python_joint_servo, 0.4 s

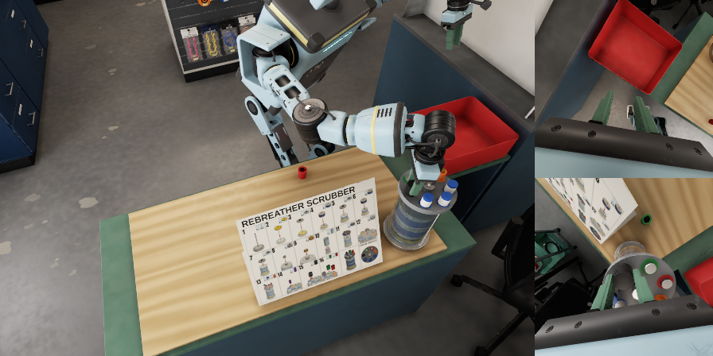R joints 118 31 -73 56 80 -105 166, 650 -303 301, 0 0 -100, -61 79 0, 32. L joints 143 65 -93 119 99 -93 47, 456 303 374, 25 -4 -97, -14 -99 0, 36. Torso joints 403. Base. Camera 781 -981 1084, -45 43 -78, 73 68 -5
right.servo_j([2.052, 0.534, -1.268, 0.971, 1.401, -1.827, 2.906])
right.gripper.move(0.032)
left.servo_j([2.497, 1.138, -1.614, 2.081, 1.732, -1.622, 0.815])
left.gripper.move(0.036)
torso.move(0.403)
base.move(0.000, 0.000, 0.000)

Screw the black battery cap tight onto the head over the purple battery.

right.servo_j([2.083, 0.545, -1.345, 0.977, 1.458, -1.786, 2.497])
right.gripper.move(0.047)
